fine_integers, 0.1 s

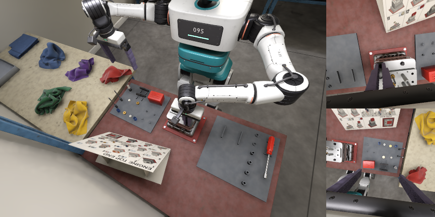R 383 -286 358, 0 0 -100, 0 -100 0, 128. L 465 89 164, 0 0 -100, 2 -100 0, 10. Base. Camera 724 209 866, -35 -34 -88, -47 87 -15
38274,-28564,35850,-31402,2,-8,12800,46535,8884,16367,-31398,-327,-13,951,0,0,0

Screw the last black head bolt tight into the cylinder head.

38265,-28529,35853,-31405,0,-11,12800,46553,8974,16365,-31409,-228,8,2450,5,4,1
